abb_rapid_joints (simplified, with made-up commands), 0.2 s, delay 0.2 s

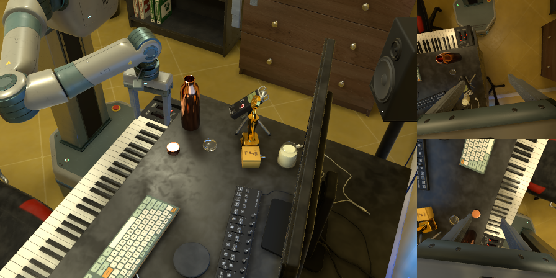R joints 88 57 -79 115 93 -99 -42, 539 -319 174, -1 0 -100, -99 -17 1, 85. L joints 116 16 -97 73 113 -98 57, 662 59 358, 0 0 -100, 0 100 0, 128. Torso joints 640. Camera 1095 -1058 1087, -30 60 -74, 89 46 1
T_ROB_R: MoveAbsJ [88.5,56.8,-79.3,114.5,93.1,-99.3,-41.9], v10, fine, tool0;
T_ROB_R: g_MoveTo 85.0;
T_ROB_L: MoveAbsJ [115.6,15.5,-96.6,72.6,113.3,-97.8,57.3], v10, fine, tool0;
T_ROB_L: g_MoveTo 128.0;
Set_torso [640.1];

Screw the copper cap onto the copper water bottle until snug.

T_ROB_R: MoveAbsJ [79.9,50.9,-82.9,108.5,83.6,-91.3,-43.2], v300, fine, tool0;
T_ROB_R: g_MoveTo 67.6;
T_ROB_L: MoveAbsJ [115.6,15.6,-96.6,72.6,113.3,-97.8,57.3], v10, fine, tool0;
